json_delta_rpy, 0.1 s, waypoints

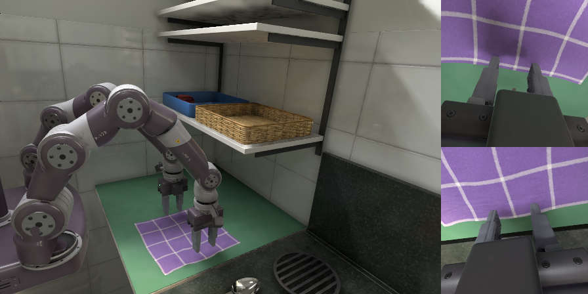R 438 -275 880, 0 -1 -100, 100 3 -1, 44. L 430 -54 879, -1 1 -100, -100 -3 1, 42. Base. Camera 100 -836 1415, 53 79 -33, 84 -54 6

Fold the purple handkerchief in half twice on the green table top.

{"right": {"position": {"x": 1.3, "y": 4.4, "z": -24.4}, "rotation": {"roll": 0.1, "pitch": -0.2, "yaw": -0.8}}, "left": {"position": {"x": 0.0, "y": -4.7, "z": -24.2}, "rotation": {"roll": -0.2, "pitch": -0.1, "yaw": -0.3}}, "base": {"forward": 0.1, "left": 0.3, "turn_left": 0.0}}
